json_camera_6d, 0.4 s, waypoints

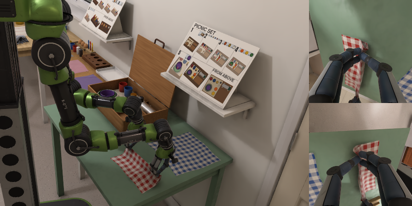R 11 317 1399, -33 90 30, -72 -3 -69, 0, tips 0 -8 145, 12 4 146, -12 4 146. L -125 217 1549, -33 90 30, 73 4 68, 0, tips 0 6 145, 12 -6 147, -12 -6 147. Base. Camera 1027, 9 -86 -49
{"right": {"position": [0.011, 0.317, 1.399], "rotation": [0.607, 0.443, -0.659, -0.724, -0.033, -0.689], "gripper": 0.000, "thumb": [0.000, -0.008, 0.145], "index": [0.012, 0.004, 0.146], "middle": [-0.012, 0.004, 0.146]}, "left": {"position": [-0.125, 0.217, 1.549], "rotation": [-0.600, -0.442, 0.667, 0.731, 0.036, 0.681], "gripper": 0.000, "thumb": [0.000, 0.006, 0.145], "index": [0.012, -0.006, 0.147], "middle": [-0.012, -0.006, 0.147]}, "base": [0.000, 0.000, 0.000]}

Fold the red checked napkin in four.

{"right": {"position": [0.034, 0.329, 1.428], "rotation": [0.607, 0.441, -0.661, -0.692, -0.116, -0.712], "gripper": 0.000, "thumb": [0.000, 0.006, 0.137], "index": [0.012, -0.007, 0.141], "middle": [-0.012, -0.007, 0.141]}, "left": {"position": [-0.102, 0.229, 1.579], "rotation": [-0.606, -0.437, 0.665, 0.695, 0.116, 0.710], "gripper": 0.001, "thumb": [0.000, -0.010, 0.137], "index": [0.012, 0.006, 0.141], "middle": [-0.012, 0.007, 0.141]}, "base": [0.000, 0.001, 0.000]}
